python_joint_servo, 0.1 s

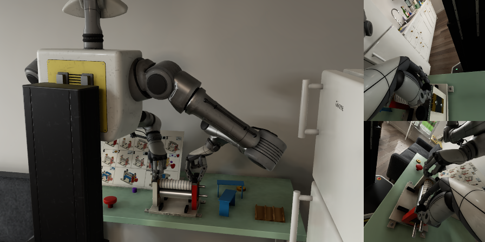R joints 10 58 -33 128 78 -66 -45, 407 -237 151, -1 0 -100, -4 100 0, 13, tips 16 35 133, 26 67 135, 3 61 133, -11 44 66. L joints 38 20 -61 113 73 -83 -51, 372 -68 149, 0 0 -100, 71 70 0, 14, tips 16 -35 133, 26 -67 135, 6 -65 134, -11 -47 60. Torso joints 923. Base. Camera -945 -720 707, 91 37 -21, 38 -93 1
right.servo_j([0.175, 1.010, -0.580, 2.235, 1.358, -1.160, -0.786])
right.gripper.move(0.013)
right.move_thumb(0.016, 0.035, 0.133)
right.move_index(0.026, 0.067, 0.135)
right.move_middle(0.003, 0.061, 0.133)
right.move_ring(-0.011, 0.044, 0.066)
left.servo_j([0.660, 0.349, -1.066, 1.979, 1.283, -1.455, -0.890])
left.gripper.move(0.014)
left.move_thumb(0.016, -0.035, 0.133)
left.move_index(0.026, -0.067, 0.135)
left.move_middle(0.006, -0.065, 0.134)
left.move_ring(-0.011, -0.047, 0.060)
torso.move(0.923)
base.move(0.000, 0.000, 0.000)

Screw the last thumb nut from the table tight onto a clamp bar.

right.servo_j([0.105, 0.999, -0.556, 2.282, 1.227, -1.105, -0.614])
right.gripper.move(0.000)
right.move_thumb(0.021, 0.074, 0.114)
right.move_index(0.022, 0.045, 0.126)
right.move_middle(0.006, 0.047, 0.127)
right.move_ring(-0.011, 0.045, 0.063)
left.servo_j([0.662, 0.349, -1.069, 1.985, 1.286, -1.461, -0.892])
left.gripper.move(0.000)
left.move_thumb(0.012, -0.071, 0.115)
left.move_index(0.022, -0.044, 0.125)
left.move_middle(0.006, -0.050, 0.127)
left.move_ring(-0.011, -0.046, 0.060)
